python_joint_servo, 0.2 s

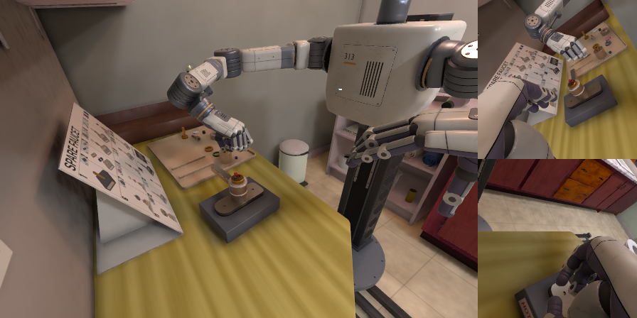R joints 88 30 -91 74 132 -87 -92, 523 -85 982, -5 9 -99, -69 71 10, 5, tips 18 33 107, 18 61 108, 6 44 74, -10 41 66, -21 39 60. L joints 58 74 -36 99 128 -78 -51, 480 310 1118, 8 -30 -95, -24 92 -31, 96, tips 15 12 123, 21 -106 124, 4 -106 125, -13 -107 122, -28 -104 102. Torso joints 688. Base. Camera 781 407 1314, -40 -74 -54, -86 51 -6
right.servo_j([1.542, 0.521, -1.594, 1.296, 2.309, -1.513, -1.611])
right.gripper.move(0.005)
right.move_thumb(0.018, 0.033, 0.107)
right.move_index(0.018, 0.061, 0.108)
right.move_middle(0.006, 0.044, 0.074)
right.move_ring(-0.010, 0.041, 0.066)
right.move_little(-0.021, 0.039, 0.060)
left.servo_j([1.005, 1.285, -0.629, 1.721, 2.232, -1.369, -0.883])
left.gripper.move(0.096)
left.move_thumb(0.015, 0.012, 0.123)
left.move_index(0.021, -0.106, 0.124)
left.move_middle(0.004, -0.106, 0.125)
left.move_ring(-0.013, -0.107, 0.122)
left.move_little(-0.028, -0.104, 0.102)
torso.move(0.688)
base.move(0.000, 0.000, 0.000)

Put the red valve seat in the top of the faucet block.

right.servo_j([1.528, 0.544, -1.573, 1.320, 2.321, -1.400, -1.479])
right.move_thumb(0.018, 0.032, 0.106)
right.move_middle(0.006, 0.044, 0.075)
right.move_ring(-0.010, 0.041, 0.065)
right.move_little(-0.020, 0.039, 0.059)
